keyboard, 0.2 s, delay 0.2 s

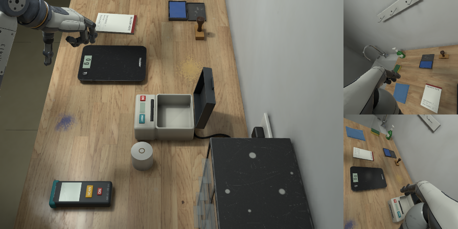R -220 599 665, 0 100 0, 70 0 72, 96, tips 15 -12 123, 23 106 124, 6 106 125, -10 39 71, -22 38 64. L -243 502 1081, 0 100 0, -70 0 -72, 96, tips 15 12 123, 21 -106 124, 4 -106 125, -13 -107 122, -28 -104 102. Camera 1814, 2 78 62, 100 -3 0

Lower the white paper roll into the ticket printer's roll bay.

R> d8 f9 s10 i3 e4 x13 thumb 0 5 0 index 0 -5 1 middle 0 -4 0
